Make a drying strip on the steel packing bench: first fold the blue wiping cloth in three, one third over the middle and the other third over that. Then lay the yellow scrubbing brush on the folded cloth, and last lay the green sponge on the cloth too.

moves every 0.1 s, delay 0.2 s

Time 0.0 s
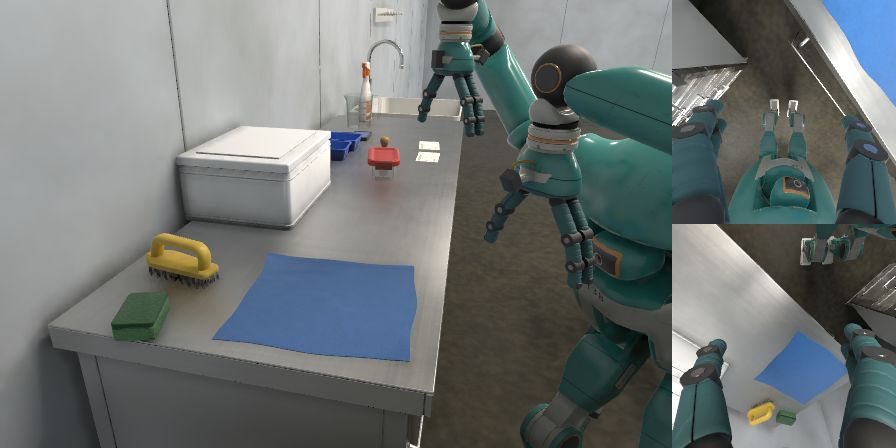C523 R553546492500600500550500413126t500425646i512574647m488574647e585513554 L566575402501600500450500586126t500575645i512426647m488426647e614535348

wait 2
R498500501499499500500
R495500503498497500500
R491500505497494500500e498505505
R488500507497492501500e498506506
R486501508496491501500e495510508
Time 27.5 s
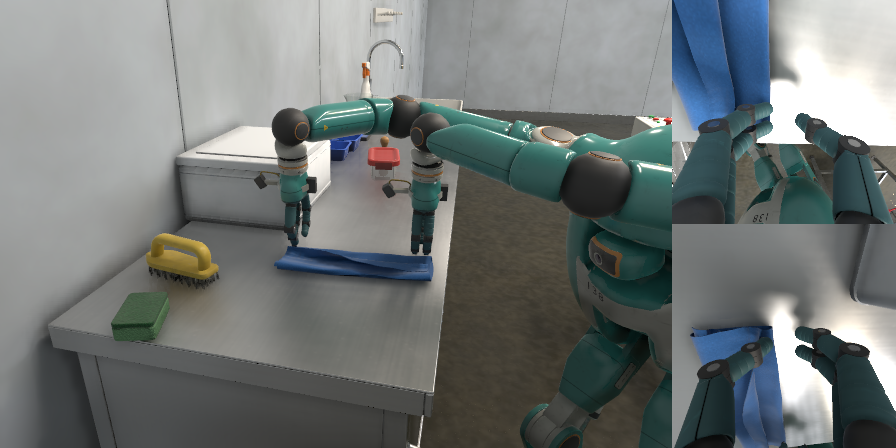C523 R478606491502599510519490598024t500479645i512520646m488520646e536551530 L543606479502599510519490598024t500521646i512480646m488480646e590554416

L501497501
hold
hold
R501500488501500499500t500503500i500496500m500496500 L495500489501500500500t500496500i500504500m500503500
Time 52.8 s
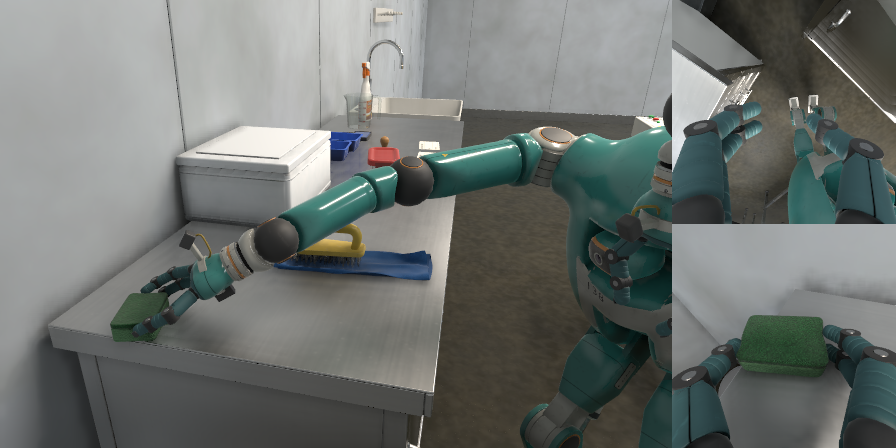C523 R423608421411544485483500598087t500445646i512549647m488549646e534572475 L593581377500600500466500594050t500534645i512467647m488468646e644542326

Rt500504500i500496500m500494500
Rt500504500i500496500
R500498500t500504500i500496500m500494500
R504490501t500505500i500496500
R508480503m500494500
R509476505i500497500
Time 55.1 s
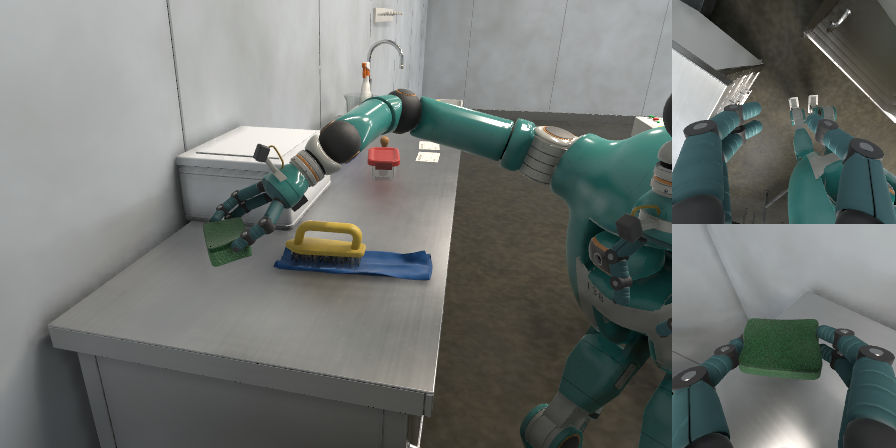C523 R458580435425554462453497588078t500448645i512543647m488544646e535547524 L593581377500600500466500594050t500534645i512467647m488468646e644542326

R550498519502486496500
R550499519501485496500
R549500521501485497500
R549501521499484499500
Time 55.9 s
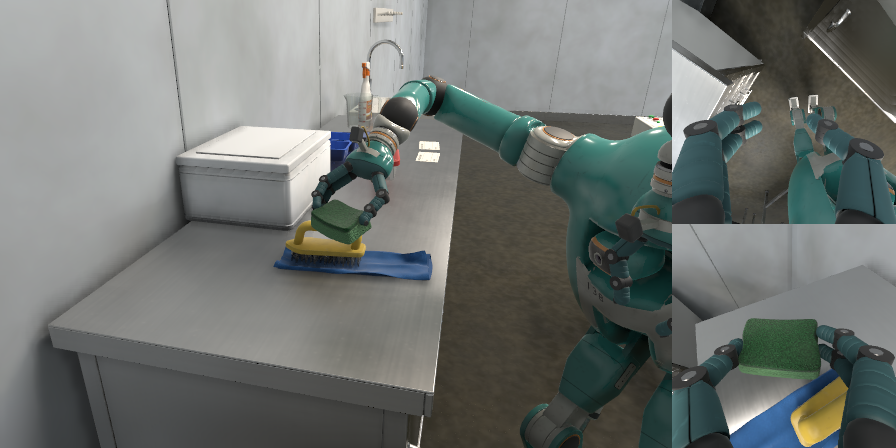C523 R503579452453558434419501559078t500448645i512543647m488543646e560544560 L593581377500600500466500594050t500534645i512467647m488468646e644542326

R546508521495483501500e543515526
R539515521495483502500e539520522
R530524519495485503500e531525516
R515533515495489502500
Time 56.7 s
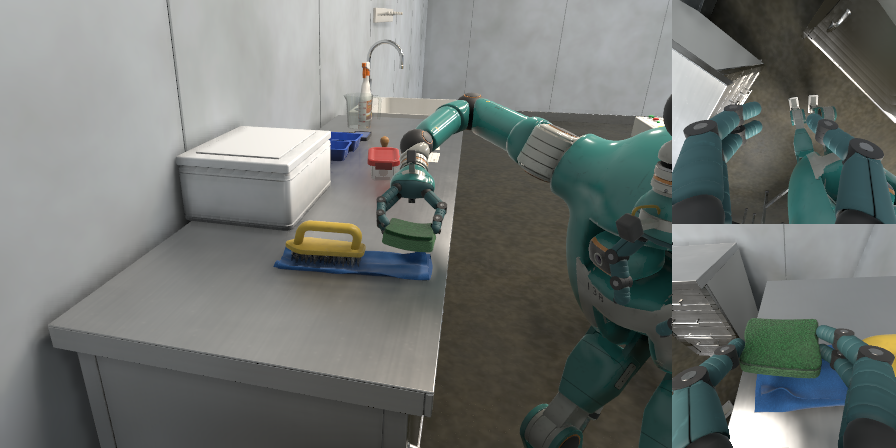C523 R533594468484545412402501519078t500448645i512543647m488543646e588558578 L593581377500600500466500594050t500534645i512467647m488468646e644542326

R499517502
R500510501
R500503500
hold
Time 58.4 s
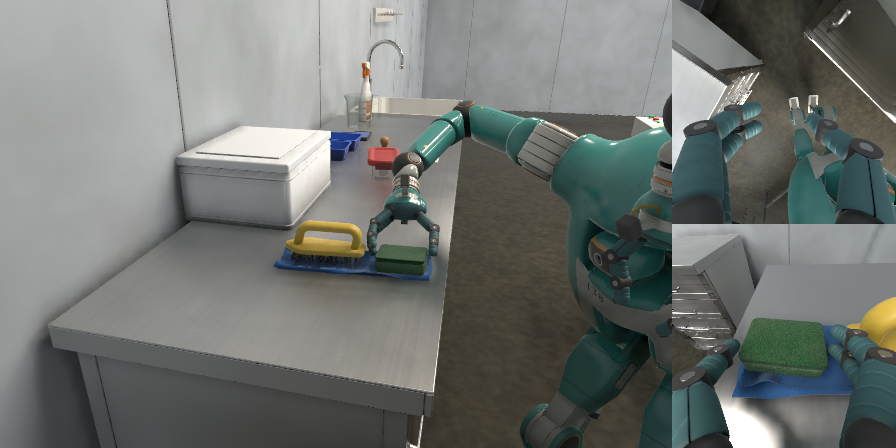C523 R532605471486545412401500515100t500441646i512558646m488558647e587562578 L592581377500600500466500594050t500534645i512467647m488468646e644542326

R503472509506501499500e510493502
R504469509506503499500e511495502
R505466509506503499500
R505466509507503498500
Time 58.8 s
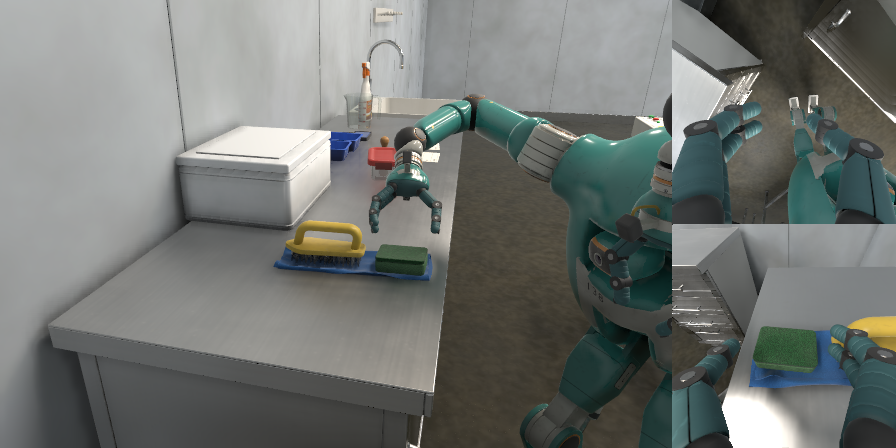C523 R533593475486552415401500516100t500441646i512558646m488558647e592558579 L593581377500600500466500594050t500534645i512467647m488468646e644542326

R504471508506503499500
R503479505504502499500
R501489502502501499500
hold
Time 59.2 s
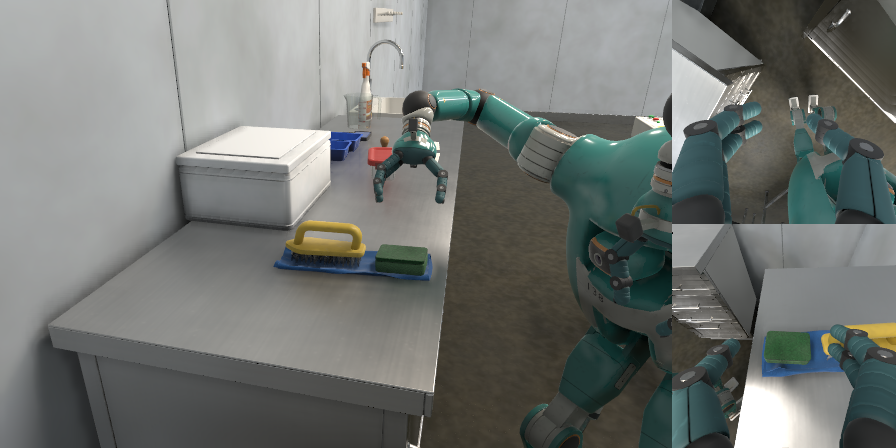C523 R535579479483560422402500522100t500441645i512558646m488558647e595554579 L593581377500600500466500594050t500534645i512467647m488468646e644542326

R500500500
hold
hold
hold
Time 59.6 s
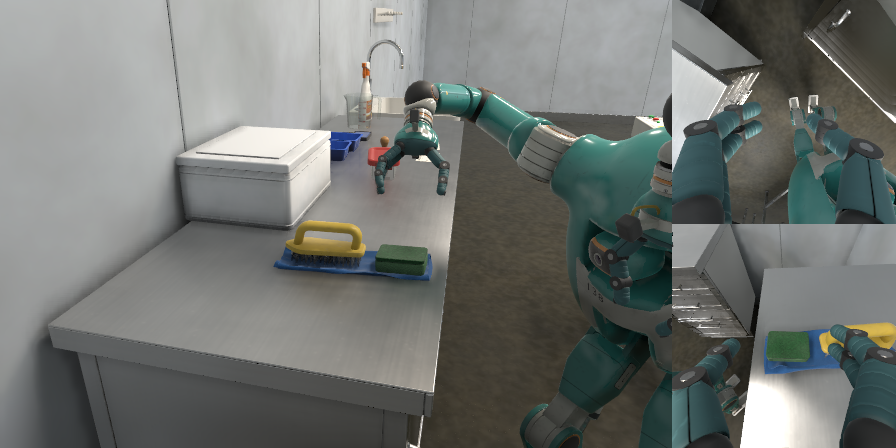C523 R535576479482562423403500523100t500441645i512558646m488558647e595554579 L593581377500600500466500594050t500534645i512467647m488468646e644542326

hold
hold
hold
hold
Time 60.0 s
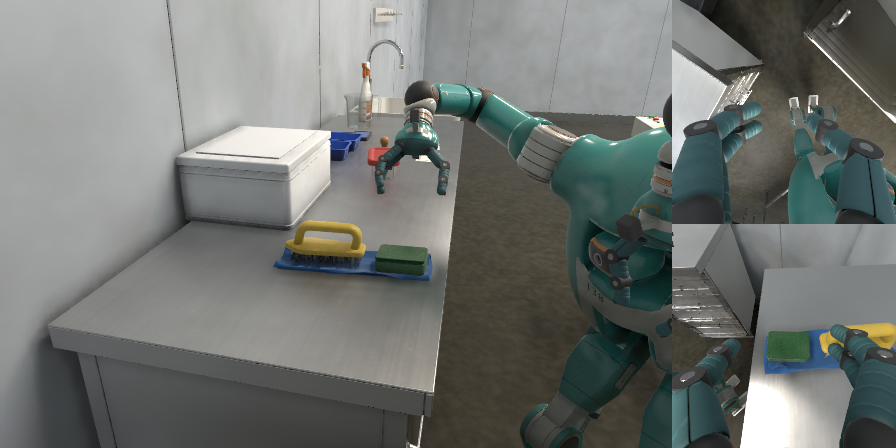C523 R535576479483561423403500522100t500441645i512558646m488558647e595554579 L593581377500600500466500594050t500534645i512467647m488468646e644542326

hold
hold
hold
hold
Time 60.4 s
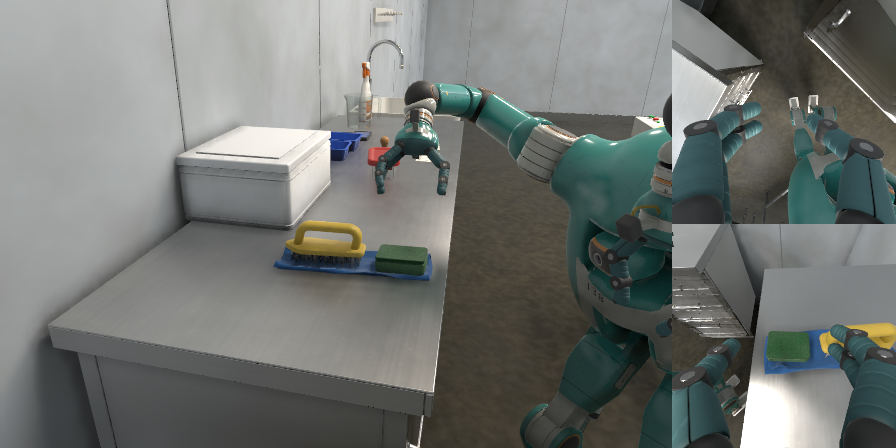C523 R535576479483561423403500522100t500441645i512558646m488558647e595554579 L593581377500600500466500594050t500534645i512467647m488468646e644542326

done
